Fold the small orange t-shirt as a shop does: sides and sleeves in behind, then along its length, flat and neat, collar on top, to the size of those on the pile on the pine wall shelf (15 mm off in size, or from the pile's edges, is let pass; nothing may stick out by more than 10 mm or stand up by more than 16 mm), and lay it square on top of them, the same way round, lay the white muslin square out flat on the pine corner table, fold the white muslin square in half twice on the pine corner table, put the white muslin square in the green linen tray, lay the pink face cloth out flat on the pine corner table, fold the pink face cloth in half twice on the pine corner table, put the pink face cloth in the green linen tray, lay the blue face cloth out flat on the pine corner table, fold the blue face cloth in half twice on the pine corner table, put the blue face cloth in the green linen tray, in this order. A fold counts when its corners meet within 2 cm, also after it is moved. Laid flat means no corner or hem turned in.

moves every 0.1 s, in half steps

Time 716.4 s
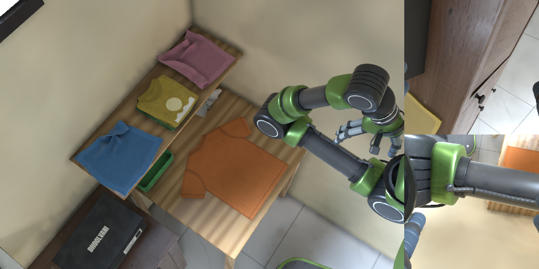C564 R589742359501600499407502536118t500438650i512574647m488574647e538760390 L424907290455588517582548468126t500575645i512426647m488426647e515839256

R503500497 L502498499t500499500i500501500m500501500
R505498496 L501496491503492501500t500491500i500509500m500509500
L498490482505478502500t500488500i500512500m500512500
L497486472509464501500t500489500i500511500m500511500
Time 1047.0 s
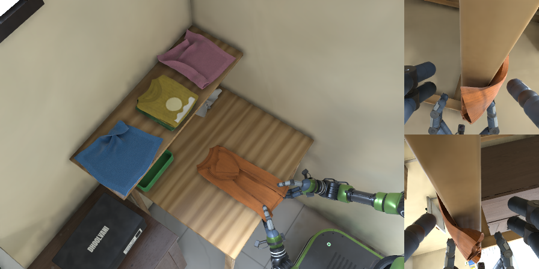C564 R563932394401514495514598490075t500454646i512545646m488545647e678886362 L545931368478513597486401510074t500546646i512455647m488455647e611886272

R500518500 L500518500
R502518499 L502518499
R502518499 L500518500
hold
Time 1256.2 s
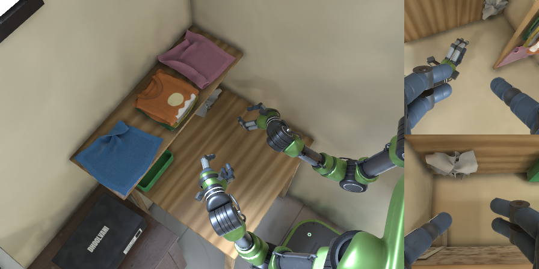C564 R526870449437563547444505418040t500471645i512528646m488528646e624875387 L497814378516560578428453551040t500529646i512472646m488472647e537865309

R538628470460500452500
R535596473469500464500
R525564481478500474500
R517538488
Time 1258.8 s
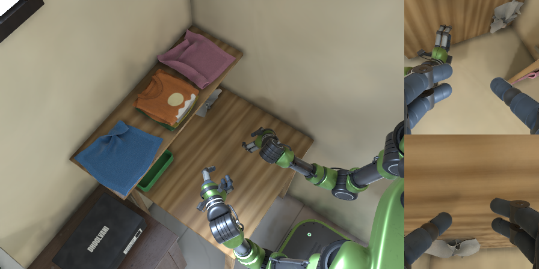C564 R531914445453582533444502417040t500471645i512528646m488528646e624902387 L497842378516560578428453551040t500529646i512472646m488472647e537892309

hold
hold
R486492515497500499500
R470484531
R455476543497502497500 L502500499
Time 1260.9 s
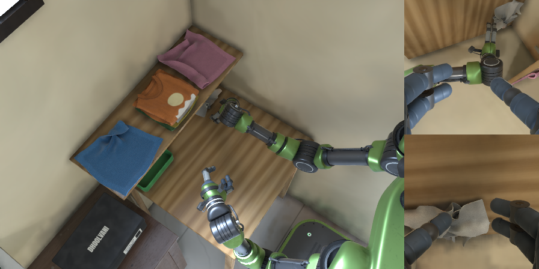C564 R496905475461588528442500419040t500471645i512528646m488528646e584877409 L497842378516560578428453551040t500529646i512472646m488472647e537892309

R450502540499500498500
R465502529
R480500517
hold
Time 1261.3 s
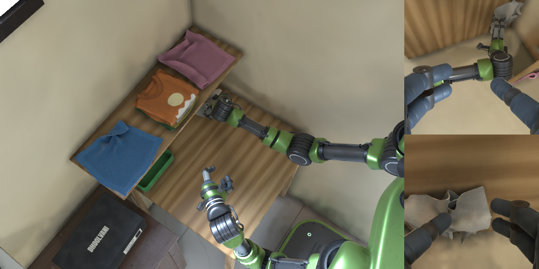C564 R490906481462588527442500419040t500471645i512528646m488528646e578869413 L497842378516560578428453551040t500529646i512472646m488472647e537892309

hold
hold
hold
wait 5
R493508504498500505500t500504500i500496500m500496500
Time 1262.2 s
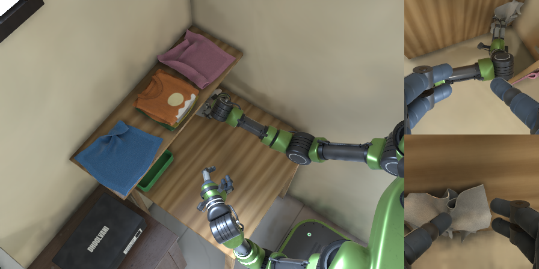C564 R489906481462588527442500419040t500471645i512528646m488528646e577869413 L497842378516560578428453551040t500529646i512472646m488472647e537892309

R484518510495500510500
R477526512494500515500m500496500
R473530513495500516500t500503500
R473530513495500516500t500509498i500493499m500493499
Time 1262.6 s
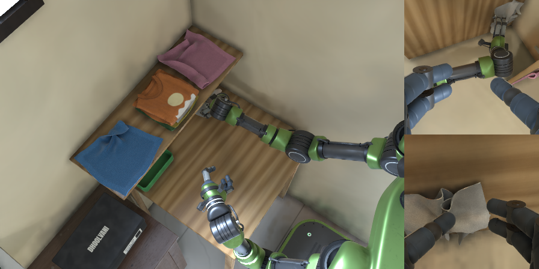C564 R486910483457587525442495419033t500475645i512524646m488524646e577868415 L497842378516560578428453551040t500529646i512472646m488472647e537892309

R473532513493500517500t500502500i500498500m500499500
R475530513494500515500t500507498i500494499m500494499
R477530512494502515500t500496502i500503501m500502501
R482528508t500496501
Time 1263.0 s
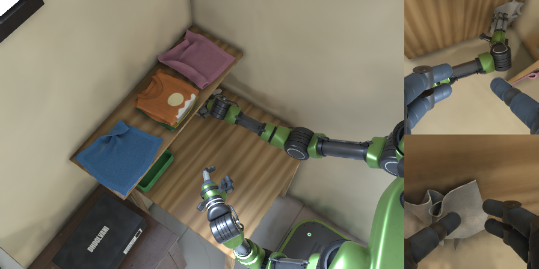C564 R481915485450583523443488419023t500480644i512520646m488520646e576865417 L497842378516560578428453551040t500529646i512472646m488472647e537892309

R487530506496500508500
R491528505499500504500i500502500
R495528504
R497528503
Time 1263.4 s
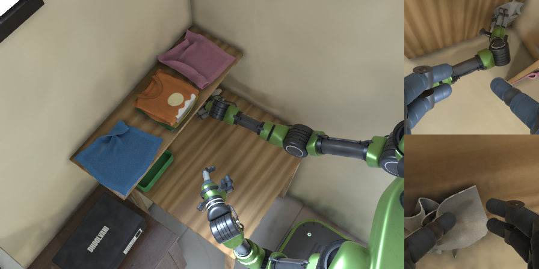C564 R479920486447582522443485419031t500475645i512523647m488523647e574862418 L497842378516560578428453551040t500529646i512472646m488472647e537893309

R499526503
R498518501
hold
hold
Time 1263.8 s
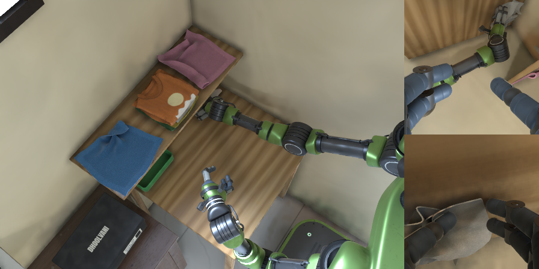C564 R478923486447582522443485419030t500476645i512523647m488523647e573859419 L497842378516560578428453551040t500529646i512472646m488472647e537892309

hold
hold
hold
R504504501496500501500t500503501i500495500m500495500
R507504502495500504500
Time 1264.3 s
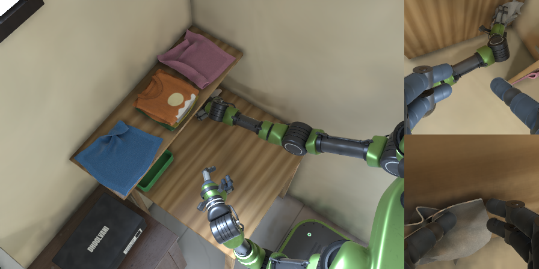C564 R478923487447582523443485419030t500476645i512523647m488522647e573859419 L497842378516560578428453551040t500529646i512472646m488472647e537892309

R508504504493500504500t500504501m500495500
R508504504491500505500t500504500i500495500m500495500
R508504506491498505500t500505500i500495500m500495500
R508506506489498506500t500505500i500495500m500495500
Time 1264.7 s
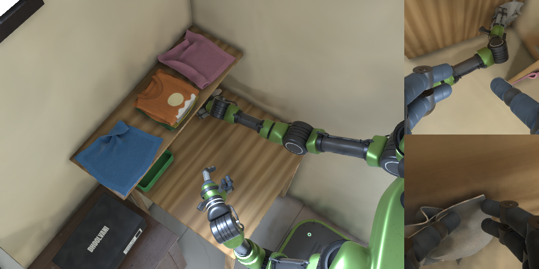C564 R479922488445581520443481420019t500481645i512517647m488516647e574860420 L497842378516560578428453551040t500529646i512472646m488472647e537892309

R510504505490500508500t500504500i500495500m500494500
R510504505488500508500t500504501i500495500m500495500
R510504505484500510500t500504501i500495500m500494500
R510504505482500510500t500504501i500495500m500494500
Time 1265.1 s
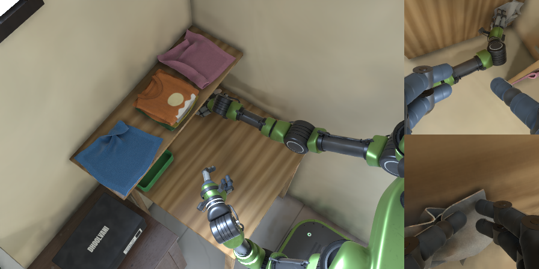C564 R479923489442580515444474421007t500487645i512511647m488510647e576861422 L497842378516560578428453551040t500529646i512472646m488472647e537892309

R510506505486500509500t500505500i500495500m500494500
R510506503490500508500t500505500i500495500m500494500
Rt500505500i500494500m500494500
Rt500505500m500495499
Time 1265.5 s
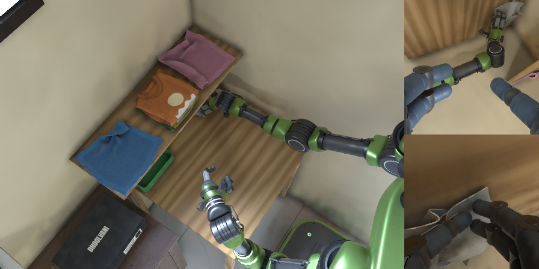C564 R480923490438578510445467423000t500493645i512509647m488504647e577862424 L497842378516560578428453551040t500529646i512472646m488472647e537892309

Rt500505500i500493499
R504506501t500505500i500492499m500497499
Rt500511494i500488495m500489495
Rt500522486i500478489m500479489
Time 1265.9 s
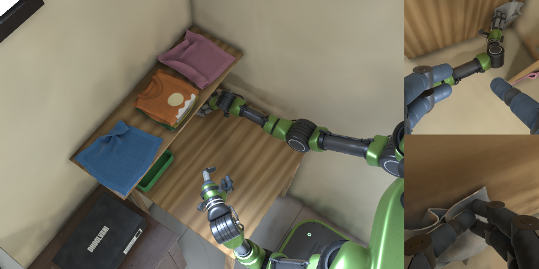C564 R480922489438577510446466423000t500496646i512507648m488503648e577862424 L497842377516560578428453551040t500529646i512472646m488472647e537892309

Rt500530478i500471483m500472483
hold
Rt500524483i500475485m500476485
Rt500520485m500482488
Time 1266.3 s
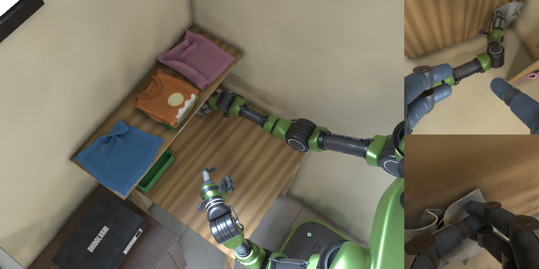C564 R480922490437577510446466423000t500505640i512502646m488493643e577862424 L497842378516560578428453551040t500529646i512472646m488472647e537892309

Rt500519486
Rm500484490
Ri500477487
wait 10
R511498496
R515490493
R515482489
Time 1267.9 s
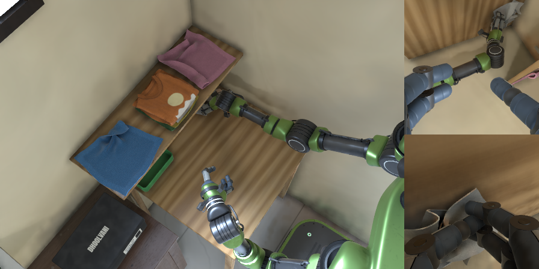C564 R481922489438578510445466423000t500505640i512501645m488493643e578863423 L497842378516560578428453551040t500529646i512472646m488472647e537893309

R514474487
R514468485
R514470485
R512470485
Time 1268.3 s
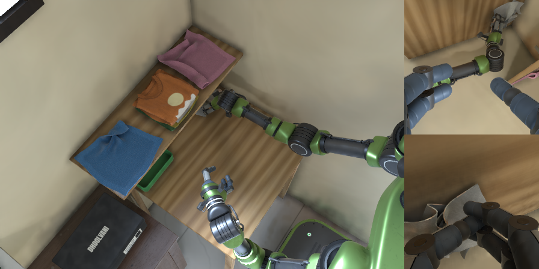C564 R483918488438578510445466423000t500505640i512500645m488493643e581867421 L497842378516560578428453551040t500529646i512472646m488472647e537892309

R513472487t500490506i500504502m500511504
R511478490t500489505
Ri500504502
Rm500509504
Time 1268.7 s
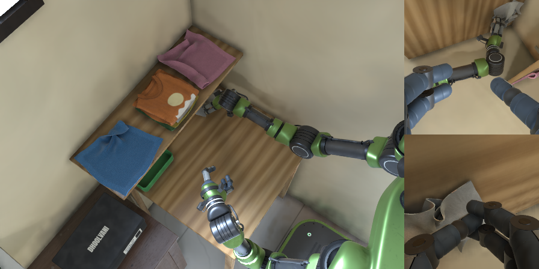C564 R484915486438578510445466423000t500502642i512504647m488496643e582870420 L497842378516560578428453551040t500529646i512472646m488472647e537892309

Rm500509504
Rt500492503i500502500
Rt500491503m500510504
hold
Rt500492503
Rt500492502m500510504
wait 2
R501494496506500494500t500493502
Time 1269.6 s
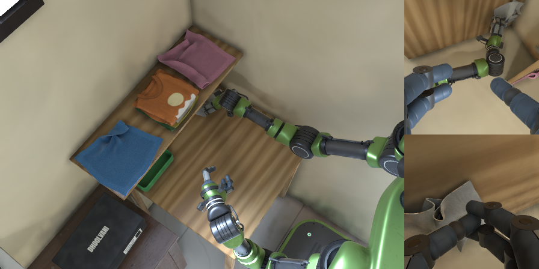C564 R484915486438578510445466423000t500501640i512503646m488495642e582870420 L497842378516560578428453551040t500529646i512472646m488472647e537892309

R502490493515500489500t500487503i500508502m500517506
R501486489522500484500t500477504i500518503m500525506
R502484487526500483500t500471504i500522502m500531506
R502484487526500483500i500518501
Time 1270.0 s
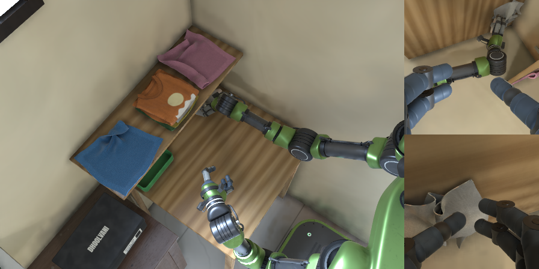C564 R484913485445581519443480420020t500480644i512519648m488515647e580870418 L497842378516560578428453551040t500529646i512472646m488472647e537892309

R502484487526500483500t500487501i500510499m500517501
R504484488526500483500i500504499m500507500
R502484489526500483500t500500501m500502499
R504488492519500487500t500501501i500499500
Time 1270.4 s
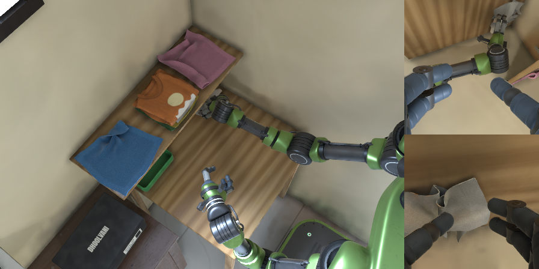C564 R484911483452583530442496418036t500473644i512525647m488526648e579870414 L497842378516560578428453551040t500529646i512472646m488472647e537892309

Rt500502501i500499500m500499500
Rm500499500
hold
R502498499t500501500
Ri500499499m500499499
hold
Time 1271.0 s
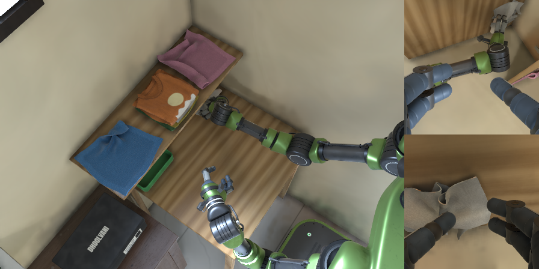C564 R484911483454583532442500418032t500475645i512524647m488524647e578870413 L497842378516560578428453551040t500529646i512472646m488472647e537892309

Rt500493503i500506502m500506502
Rt500478505i500523504m500523504
Rt500465503i500540502m500540502
Rt500458498i500542498m500542498
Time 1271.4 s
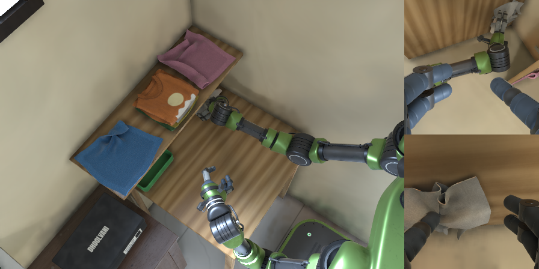C564 R484911483454583532442500418083t500450650i512550651m488551651e578870413 L497842378516560578428453551040t500529646i512472646m488472647e537892309

Ri500530496
Rt500481496i500517496m500516496
Rm500507498
hold
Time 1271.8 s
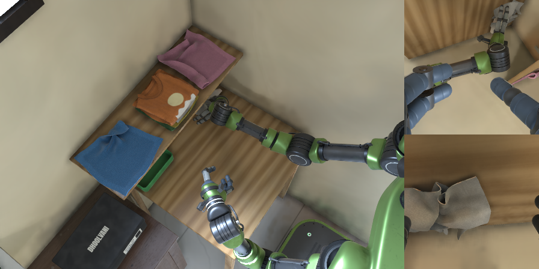C564 R484911483454583532442500418126t500425645i512573647m488574647e578870413 L497842378516560578428453551040t500529646i512472646m488472647e537892309

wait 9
Rt500505500i500496500m500496500
R501500502498502501500t500512500i500488500m500488500
R501500504496502501500t500512500i500488500m500488500
R499502504497502503500t500511500i500489500m500489500
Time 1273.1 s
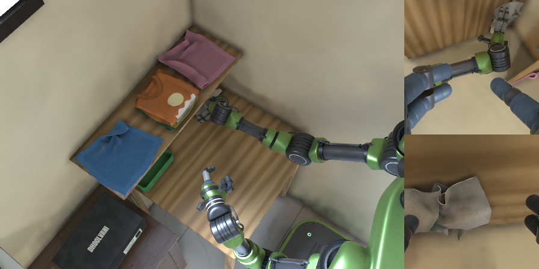C564 R484911483454583532442499419110t500436646i512562647m488563647e577869413 L497842378516560578428453551040t500529646i512472646m488472647e537892309

R501502504497502503500t500511500i500489500m500489500
R499500503497502503500t500512500i500489500m500489500
R499500503497502503500t500511500i500489500m500489500
R499500503497502503500t500511500i500489500m500489500
